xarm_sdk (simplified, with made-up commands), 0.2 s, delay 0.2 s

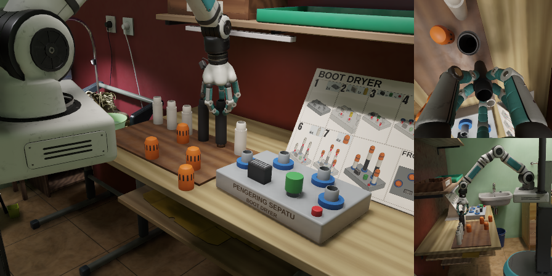R 612 278 897, 13 5 -99, 58 -81 3, 31, tips 0 -25 146, 23 -8 147, 13 18 146, -13 18 147, -23 -7 146. Base. Camera -1 -692 1254, 47 80 -37, 87 -50 1
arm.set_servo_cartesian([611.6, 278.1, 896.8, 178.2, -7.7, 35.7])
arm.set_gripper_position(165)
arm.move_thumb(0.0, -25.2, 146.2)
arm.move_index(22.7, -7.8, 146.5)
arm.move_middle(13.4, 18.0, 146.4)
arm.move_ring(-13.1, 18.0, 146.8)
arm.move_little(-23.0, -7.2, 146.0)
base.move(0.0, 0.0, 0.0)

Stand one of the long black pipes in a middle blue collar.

arm.set_servo_cartesian([592.9, 223.5, 917.9, 179.5, -6.0, 31.4])
arm.set_gripper_position(84)
arm.move_thumb(0.0, -14.8, 141.6)
arm.move_index(6.5, -2.8, 138.8)
arm.move_middle(4.7, 5.7, 138.7)
arm.move_ring(-2.6, 4.2, 138.2)
arm.move_little(-9.1, -3.0, 138.9)
